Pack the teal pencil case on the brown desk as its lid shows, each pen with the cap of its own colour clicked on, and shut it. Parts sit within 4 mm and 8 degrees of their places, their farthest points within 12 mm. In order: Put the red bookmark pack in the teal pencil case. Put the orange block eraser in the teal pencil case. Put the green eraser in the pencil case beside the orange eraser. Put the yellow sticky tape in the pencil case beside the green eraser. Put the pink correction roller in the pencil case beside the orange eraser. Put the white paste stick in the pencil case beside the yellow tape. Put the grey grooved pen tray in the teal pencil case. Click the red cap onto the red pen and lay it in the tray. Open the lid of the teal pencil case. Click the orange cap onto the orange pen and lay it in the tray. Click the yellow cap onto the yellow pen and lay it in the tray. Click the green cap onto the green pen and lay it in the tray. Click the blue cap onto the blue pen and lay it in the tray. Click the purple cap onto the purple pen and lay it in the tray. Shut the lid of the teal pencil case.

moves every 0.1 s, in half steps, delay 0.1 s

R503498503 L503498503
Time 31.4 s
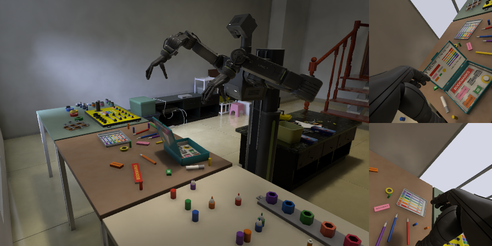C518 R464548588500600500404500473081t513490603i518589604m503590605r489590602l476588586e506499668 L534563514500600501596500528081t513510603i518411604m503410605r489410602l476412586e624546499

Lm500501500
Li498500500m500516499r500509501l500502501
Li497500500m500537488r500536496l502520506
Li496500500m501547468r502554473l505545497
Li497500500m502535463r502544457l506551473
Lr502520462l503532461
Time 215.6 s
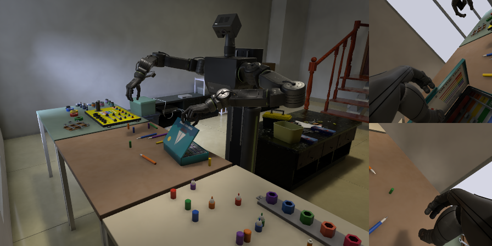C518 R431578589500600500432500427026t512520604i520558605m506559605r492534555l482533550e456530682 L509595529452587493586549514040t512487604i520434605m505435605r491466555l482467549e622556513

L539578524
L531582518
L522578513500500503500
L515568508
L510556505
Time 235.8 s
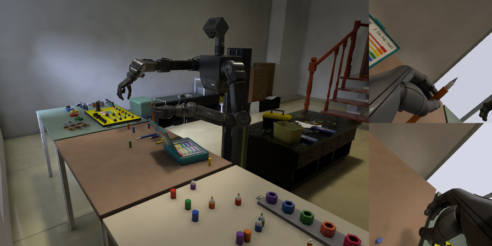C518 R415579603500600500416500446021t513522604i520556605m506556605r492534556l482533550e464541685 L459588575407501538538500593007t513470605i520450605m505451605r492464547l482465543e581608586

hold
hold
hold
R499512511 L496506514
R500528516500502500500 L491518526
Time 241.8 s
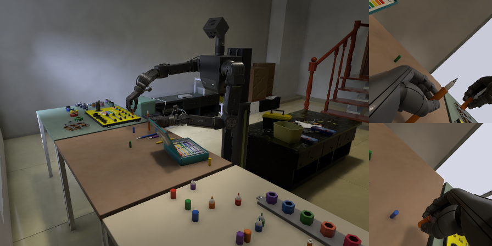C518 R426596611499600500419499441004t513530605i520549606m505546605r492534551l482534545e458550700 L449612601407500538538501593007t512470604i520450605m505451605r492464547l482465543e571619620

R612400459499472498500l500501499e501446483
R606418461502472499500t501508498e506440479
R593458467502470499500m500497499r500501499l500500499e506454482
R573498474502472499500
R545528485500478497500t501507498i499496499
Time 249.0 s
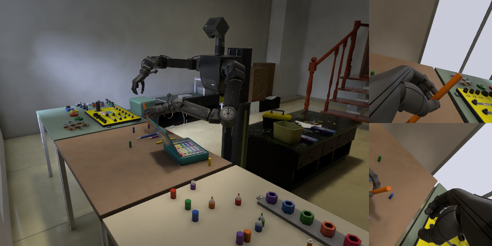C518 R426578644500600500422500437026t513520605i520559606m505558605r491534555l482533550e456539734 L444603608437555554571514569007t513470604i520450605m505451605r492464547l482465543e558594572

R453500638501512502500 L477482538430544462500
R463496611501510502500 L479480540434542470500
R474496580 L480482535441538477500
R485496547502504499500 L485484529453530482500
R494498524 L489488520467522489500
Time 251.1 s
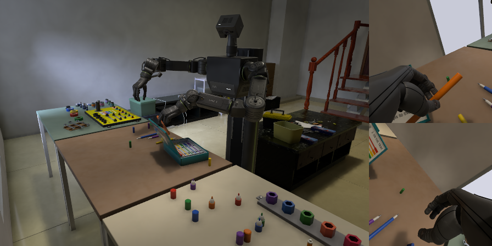C518 R446578579500600500441500419026t513520605i520559606m505558605r491534555l482533550e460540670 L482601539460590520577521560007t513470604i520450605m505451605r492464547l482465543e595576523

B506532537
B504517521
hold
hold
hold
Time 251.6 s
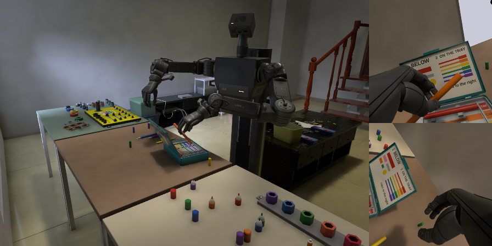C518 R459578557500600500448500414026t513520605i520559606m505558605r491534555l482533550e463540653 L499600520458589516571521567007t513470604i520450605m505451605r492464547l482465543e608576517

hold
hold
hold
R501498502
hold
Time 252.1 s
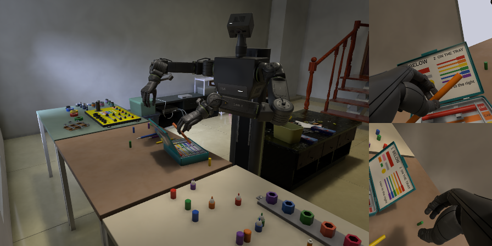C518 R459578557500600500448500414026t513520605i520559606m505558605r491534555l482533550e463540653 L499601520458590516571521567007t513470604i520450605m505451605r492464547l482465543e608576517

hold
hold
hold
L500506503493504495500
L495516507487510490500
L489534512473518484500
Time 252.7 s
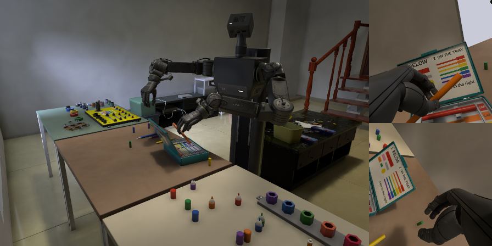C518 R458578557500600500448500414026t513520605i520559606m505558605r491534555l482533550e463540653 L498601520460590515572521566007t513470604i520450605m505451605r492464547l482465543e607575517

L485546516462524480500
L483554517455528478500
L486556515453530480500
L491552511463524484500
L498544507
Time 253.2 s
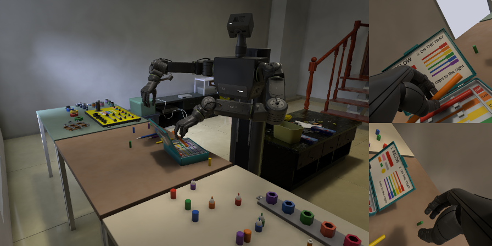C518 R458578557500600500448500414026t513520605i520559606m505558605r491534555l482533550e463540653 L496611522473596497585525547007t513470604i520450605m505451605r492464547l482465543e601576518

L501528504488506495500
hold
hold
hold
hold
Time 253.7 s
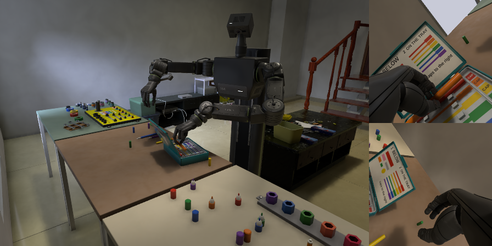C518 R458578557500600500448500414026t513520605i520559606m505558605r491534555l482533550e463540653 L495615523476597490587526541007t513470604i520450605m505451605r492464547l482465543e601577519

L501514502
L501528502497500500500
L501538502
L501534502e495510507
L501524502
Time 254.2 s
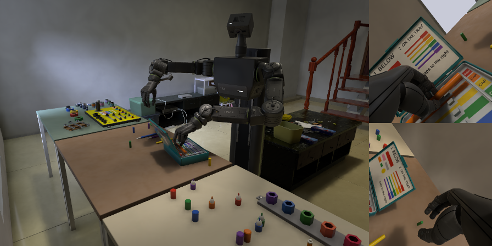C518 R458578557500600500448500414026t513520605i520559606m505558605r491534555l482533550e463540653 L495620523476597489588526541007t513470604i520450605m505451605r492464547l482465543e600579520

hold
hold
hold
hold
Rt500502500i500497500m500498500 Lt501489497i499504499m500506498
Rt500507498i500497499m500497499 Lt500496499i500502500m500502499
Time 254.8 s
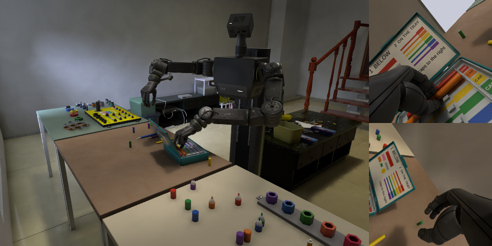C518 R458578557500600500448500414025t513520605i520558606m505558605r491534555l482533550e463540653 L495622523476596489588526541007t513470605i520450605m505451606r492464547l482465543e600579520

Rt500502500i500498500m500498500 Lt500501500i500499500m500499500
Lt500501500m500499500
Lt500502500i500498500m500498500
Lt500502500i500497500m500498500
Lt500504500i500497500m500496500
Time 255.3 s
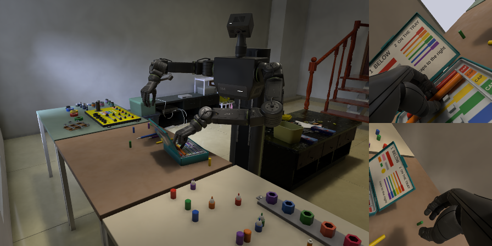C518 R458578557500600500448500414021t513522605i520556606m505556605r491534555l482533550e463540653 L495622523476596489588526541012t513472605i520447605m505448606r492464547l482465543e600579520

Lm500497500
Lt500504500i500501500
Li500501500
R504500499 L503498500
R515506490500498500500 L505482503t500502500
R532512475500494500500 L511462504m499498500
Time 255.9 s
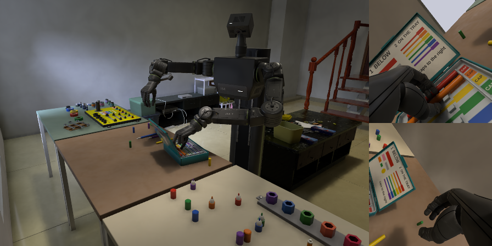C518 R459578557500600500448500414021t513522605i520556606m505556605r491534555l482533550e463540653 L495621523476597489588526541017t513476605i520447605m505446606r492464547l482465543e600579520

R556524455500490500500 L520434504502496496500m500499500r500500501l500500501
R580536434500486500500 L534414497505492493500t500499500i500499500r500500503l500501503
R601546415500482500500 L559402470506488489500r500501504
R616554402500478500500e519522391 L584402441508486485500r500503504l500502504e558434460
R626558394500476500500e530524382 L604408413508484482500r500502504l500501503e583426458
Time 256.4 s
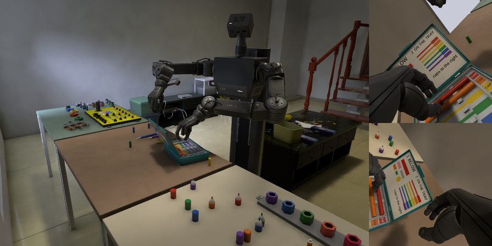C518 R473585544500600500457500410021t513522605i520556606m505556605r491534555l482533550e464543639 L503606520481598490586521546018t513476605i520446605m505445606r492465551l482466547e605571515

R630560393498476501500e539526377 L617414397510484484500r500501504l500501503e593426464
R630562393498476501500e550532375 L623420389508484485500r500500502e601432474
R630562393498476501500e560536377 L626424386508486485500r500500502e603436482
R630562393498476501500e572538378 L625426385508486485500e600440490
R630562393499476498500e583540381 L625428385510486487500
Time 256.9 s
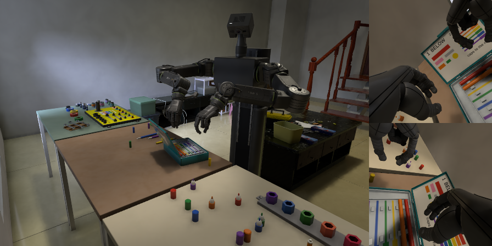C518 R498598523500600501472501404021t513522605i520556606m505556605r491534555l482533550e474549615 L526591499492600495583510555018t513476605i520446605m505445606r492466555l482467549e625558510

R629560392497476500500e594536385 L616428392508486488500
R627560393497476500500 L605434404508488491500
R619556403497478500500 L582446427506490492500
R607550413497480500500 L561458448505492493500
R584540433497484500500 L536472471
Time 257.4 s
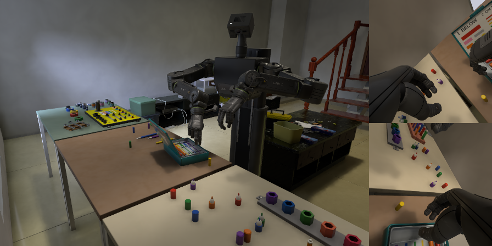C518 R522609503500600501487501401021t513522605i520556606m505556605r491534555l482533550e493556594 L546580481498600500578501562018t513476605i520446605m505445606r492466556l482467549e638550511

R560528451
R535516470498494501500
hold
hold
hold
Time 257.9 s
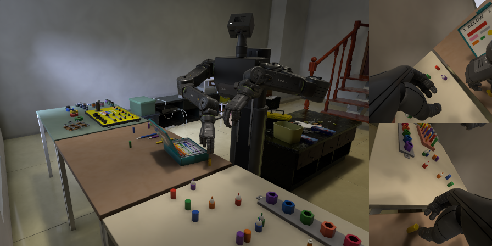C518 R530613496499600500492500400021t513522605i520556606m505556605r491534555l482533550e503558588 L548578479499600500578500563018t513476605i520446605m505445606r492466556l482467549e639549511

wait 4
R498498504 L498498504
hold
hold
R498498504
hold
hold
R501514504
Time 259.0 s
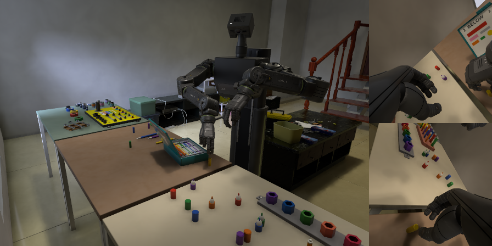C518 R530613496499600500492500400021t513522605i520556606m505556605r491534555l482533550e503558589 L548578479500600500578500563018t513476605i520446605m505445606r492466556l482467549e638550511

R501530504499500498500
R501548504
R500558506
R501556504
R501548504e520536501
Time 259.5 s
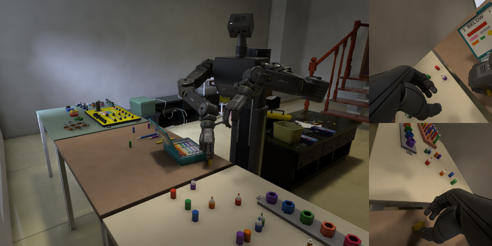C518 R530622496500600500492500400021t513522605i520556606m505556605r491534555l482533550e505563589 L548578479500600500578500563018t513476605i520446605m505445606r492466556l482467549e638550511

R501530504e516526500
Re510516499
hold
hold
hold
